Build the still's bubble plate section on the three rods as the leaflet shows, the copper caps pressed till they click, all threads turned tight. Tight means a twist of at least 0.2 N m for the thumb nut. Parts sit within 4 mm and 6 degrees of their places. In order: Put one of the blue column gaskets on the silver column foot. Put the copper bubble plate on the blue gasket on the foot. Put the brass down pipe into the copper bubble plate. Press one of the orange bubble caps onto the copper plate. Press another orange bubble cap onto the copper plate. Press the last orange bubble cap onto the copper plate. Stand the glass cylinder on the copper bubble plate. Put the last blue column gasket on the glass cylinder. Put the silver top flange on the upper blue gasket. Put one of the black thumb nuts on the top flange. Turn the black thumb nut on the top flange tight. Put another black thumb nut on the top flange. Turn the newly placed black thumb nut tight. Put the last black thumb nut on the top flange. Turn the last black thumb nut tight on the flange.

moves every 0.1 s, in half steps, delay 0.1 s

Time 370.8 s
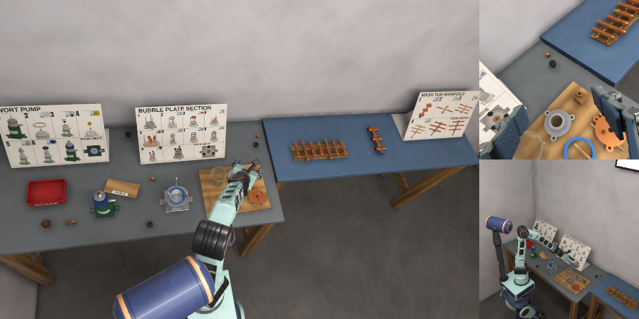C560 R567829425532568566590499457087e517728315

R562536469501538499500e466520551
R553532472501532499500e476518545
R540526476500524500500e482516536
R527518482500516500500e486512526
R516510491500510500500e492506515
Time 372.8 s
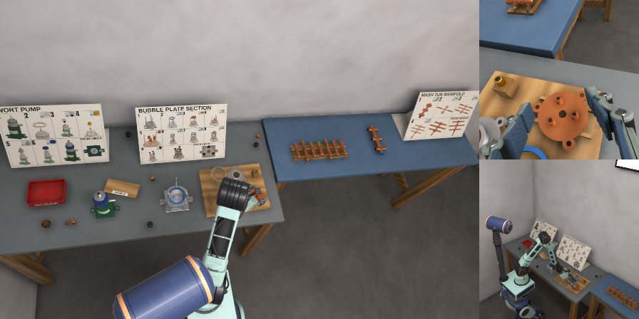C560 R585877416555567550567500426071e536747356

hold
hold
hold
hold
R501518501500498500488
R501534504e529524522
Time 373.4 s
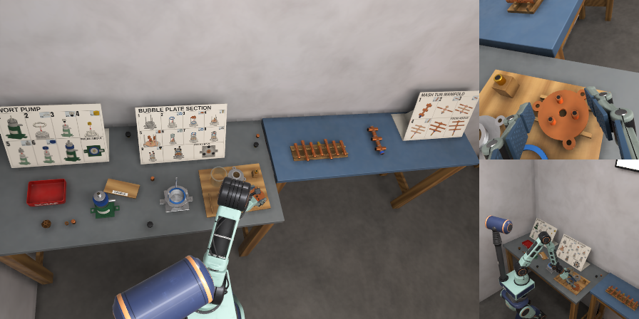C560 R585877416555567550568500427071e536747356

R501538504499498501500e535528522
R500532503e529524519
R499518501e517516512
Re506506503
hold
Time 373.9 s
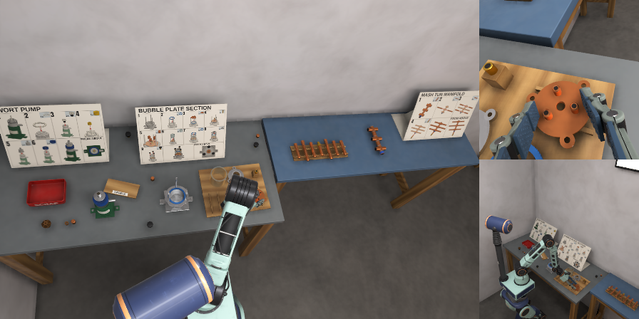C560 R585885417554567550569500427059e543753361

hold
R500500500500500500477
hold
hold
hold
hold
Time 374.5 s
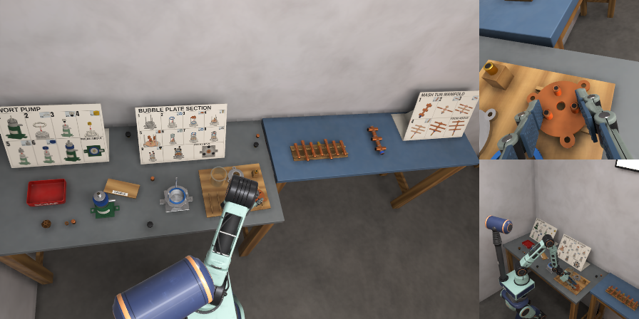C560 R585885417554567551569500427047e543753361

hold
hold
hold
R499474499e509480475
R492448500e514460451
R468434498e492452445
